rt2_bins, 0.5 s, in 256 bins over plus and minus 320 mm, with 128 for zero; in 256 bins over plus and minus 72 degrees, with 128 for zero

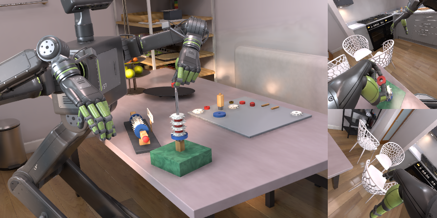R 299 -463 267, 0 0 -100, 94 -35 -1, 96, tips 15 -12 123, 21 106 124, 4 106 125, -13 107 122, -28 104 102. L 379 -84 273, -39 -18 -90, -42 91 0, 13, tips 18 -27 106, 18 -65 108, 6 -45 65, -10 -42 58, -22 -41 53. Base. Camera 816 -1284 604, -35 89 -30, 93 35 -8

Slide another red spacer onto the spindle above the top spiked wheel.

0 128 128 128 128 128 128 0 128 128 128 128 128 128 128 128 128 128 128 128 128 128 128 128 128 117 128 128 128 255 128 128 128 128 128 128 128 128 128 128 128 128 128 128 128 128 128 128
